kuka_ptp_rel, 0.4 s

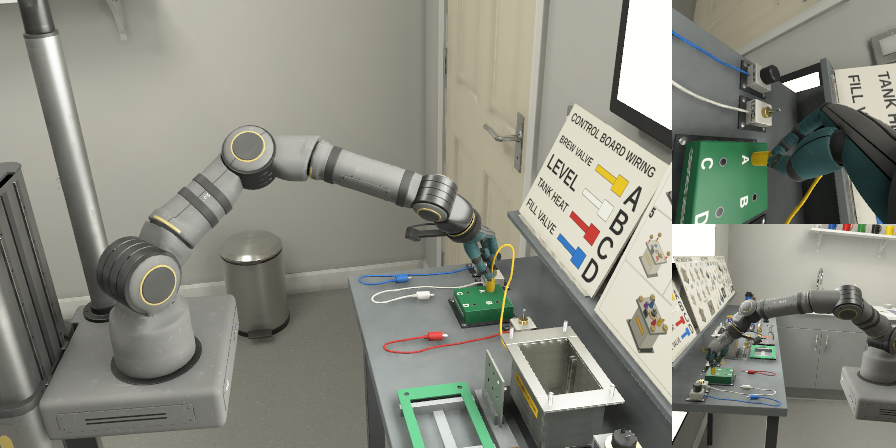R joints 135 -56 119 78 -93 -47 87, 649 116 64, 26 -22 -94, 66 75 0, 0, tips 13 34 104, 14 46 105, 5 36 54. Torso joints 570. Base. Camera 355 -951 718, 2 90 -45, 100 -5 -6

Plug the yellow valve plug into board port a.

SET_thumb({thumb_x -1.4, thumb_y -6.7, thumb_z 2.1})
SET_index({index_x -1.4, index_y 6.3, index_z 2.8})
SET_middle({middle_x 0.0, middle_y 0.9, middle_z 1.0})
